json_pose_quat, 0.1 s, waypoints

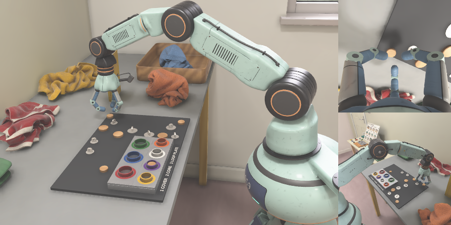R 470 -432 45, 0 1 -100, 41 91 1, 34, tips 0 -25 133, 21 12 133, -21 12 133. Base. Camera 484 840 633, -17 -88 -44, -98 20 -3
{"arm": {"position": [0.470, -0.432, 0.045], "rotation": [0.003, -0.208, -0.978, -0.004], "gripper": 0.034, "thumb": [0.000, -0.025, 0.133], "index": [0.021, 0.012, 0.133], "middle": [-0.021, 0.012, 0.133]}, "base": [0.000, 0.000, 0.000]}

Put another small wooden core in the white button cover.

{"arm": {"position": [0.472, -0.443, 0.035], "rotation": [0.000, -0.209, -0.978, 0.000], "gripper": 0.035, "thumb": [0.000, -0.026, 0.133], "index": [0.022, 0.012, 0.133], "middle": [-0.022, 0.012, 0.133]}, "base": [0.001, -0.001, 0.000]}
